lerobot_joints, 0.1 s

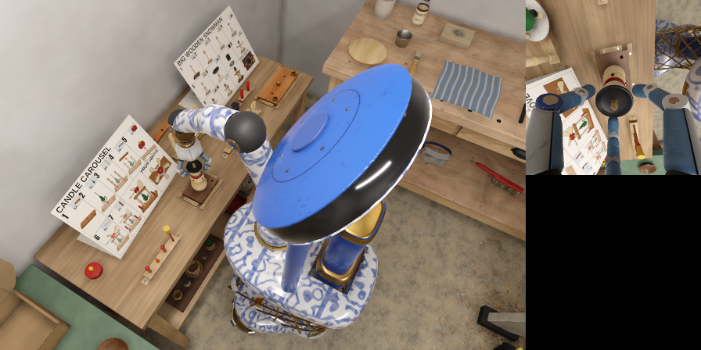R joints -20 11 -29 121 6 49 -152, 424 -44 173, 1 -1 -100, -76 65 -2, 61, tips 0 -38 147, 34 20 147, -33 19 147. Torso joints 539. Base. Camera -130 453 1281, 25 -45 -86, -87 -48 0
{"j1.pos": -19.5, "j2.pos": 10.9, "j3.pos": -28.5, "j4.pos": 120.5, "j5.pos": 6.1, "j6.pos": 49.1, "j7.pos": -152.1, "grip.pos": 43, "thumb_x.pos": 0.0, "thumb_y.pos": -38.3, "thumb_z.pos": 146.6, "index_x.pos": 34.0, "index_y.pos": 19.7, "index_z.pos": 146.6, "middle_x.pos": -32.9, "middle_y.pos": 18.6, "middle_z.pos": 146.5, "t1.pos": 539.5, "forward.pos": 0.0, "left.pos": 0.0, "turn_left.pos": 0.0}

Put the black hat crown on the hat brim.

{"j1.pos": -19.5, "j2.pos": 10.9, "j3.pos": -28.5, "j4.pos": 120.5, "j5.pos": 6.1, "j6.pos": 49.2, "j7.pos": -152.1, "grip.pos": 46, "thumb_x.pos": 0.0, "thumb_y.pos": -40.8, "thumb_z.pos": 146.6, "index_x.pos": 35.1, "index_y.pos": 20.3, "index_z.pos": 146.6, "middle_x.pos": -35.3, "middle_y.pos": 19.8, "middle_z.pos": 146.5, "t1.pos": 539.5, "forward.pos": 0.0, "left.pos": -0.1, "turn_left.pos": 0.0}
